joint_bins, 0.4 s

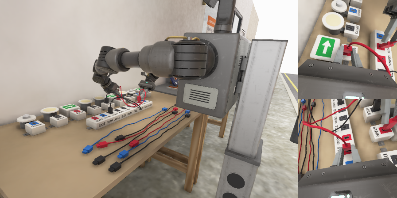R joints 91 44 -112 98 -30 25 61, 542 -155 78, -1 73 -69, 100 1 0, 23. L joints 86 -3 -114 39 -28 43 68, 687 -82 77, 0 -73 -69, -100 0 0, 23. Torso joints 746. Base. Camera -130 756 400, 53 -80 -28, -82 -57 7

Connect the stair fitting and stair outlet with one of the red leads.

121 125 127 120 131 129 123 1 121 120 122 109 132 138 126 0 128 128 128 128
